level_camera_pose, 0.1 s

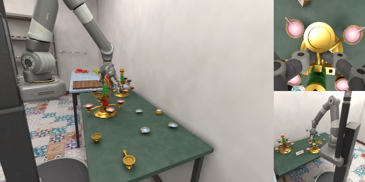R -204 262 963, -3 98 21, 97 8 -24, 5, tips 0 -17 175, 30 95 176, 0 12 177, -30 94 176. Base. Camera 455, 1 28 96, 100 -5 0
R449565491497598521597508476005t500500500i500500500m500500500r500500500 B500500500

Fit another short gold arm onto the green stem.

R449566491497598521597508476000t500522489i500501499m500466480
